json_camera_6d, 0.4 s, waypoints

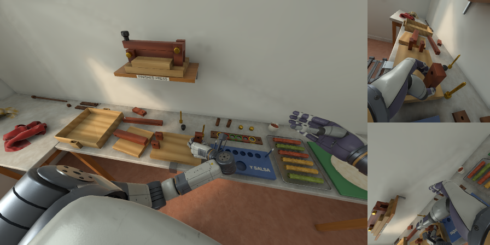R 351 -7 382, -76 -40 52, 65 -32 69, 96, tips 15 -12 123, 21 106 124, 4 106 125, -13 107 122, -28 104 102. L 78 102 685, 6 -21 98, 100 5 -5, 34, tips 13 -22 124, 24 -70 125, 7 -71 126, -10 -43 56, -22 -42 51. Base. Head 26 46. Camera 636, 0 -70 -71
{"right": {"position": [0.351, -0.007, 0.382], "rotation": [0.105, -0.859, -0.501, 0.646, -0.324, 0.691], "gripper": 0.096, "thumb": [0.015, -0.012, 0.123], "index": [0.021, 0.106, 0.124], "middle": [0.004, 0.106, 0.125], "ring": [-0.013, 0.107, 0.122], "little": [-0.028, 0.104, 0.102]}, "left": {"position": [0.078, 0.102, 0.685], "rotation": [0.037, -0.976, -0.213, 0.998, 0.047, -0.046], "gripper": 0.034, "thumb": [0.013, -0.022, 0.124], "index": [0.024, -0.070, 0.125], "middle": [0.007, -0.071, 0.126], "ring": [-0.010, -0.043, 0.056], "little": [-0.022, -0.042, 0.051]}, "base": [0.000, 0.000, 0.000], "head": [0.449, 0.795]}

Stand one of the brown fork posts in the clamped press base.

{"right": {"position": [0.351, -0.007, 0.383], "rotation": [0.105, -0.859, -0.501, 0.647, -0.324, 0.691], "gripper": 0.096, "thumb": [0.015, -0.012, 0.123], "index": [0.021, 0.106, 0.124], "middle": [0.004, 0.106, 0.125], "ring": [-0.013, 0.107, 0.122], "little": [-0.028, 0.104, 0.102]}, "left": {"position": [0.078, 0.112, 0.694], "rotation": [0.036, -0.976, -0.213, 0.998, 0.047, -0.047], "gripper": 0.021, "thumb": [0.014, -0.026, 0.123], "index": [0.024, -0.068, 0.125], "middle": [0.007, -0.069, 0.125], "ring": [-0.010, -0.043, 0.056], "little": [-0.021, -0.041, 0.051]}, "base": [0.000, 0.000, 0.000], "head": [0.449, 0.795]}
